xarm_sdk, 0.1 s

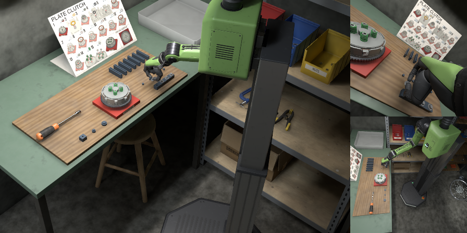R 390 -332 922, 0 0 -100, 88 -47 0, 0, tips 18 35 107, 19 55 108, 7 44 67, -10 41 59. Base. Camera -66 1321 2317, 15 -71 -69, -97 -24 4
arm.set_servo_cartesian([390.4, -331.8, 922.4, -179.8, 0.1, 61.9])
arm.set_gripper_position(0)
arm.move_thumb(18.0, 34.7, 106.5)
arm.move_index(19.1, 55.1, 108.2)
arm.move_middle(6.8, 43.8, 66.5)
arm.move_ring(-10.0, 41.4, 59.1)
base.move(0.0, 0.0, 0.0)

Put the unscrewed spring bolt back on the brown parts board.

arm.set_servo_cartesian([380.8, -339.6, 917.0, -179.7, 0.0, 61.4])
arm.set_gripper_position(4)
arm.move_thumb(18.1, 37.7, 104.7)
arm.move_index(19.6, 52.2, 106.4)
arm.move_middle(6.8, 43.7, 66.5)
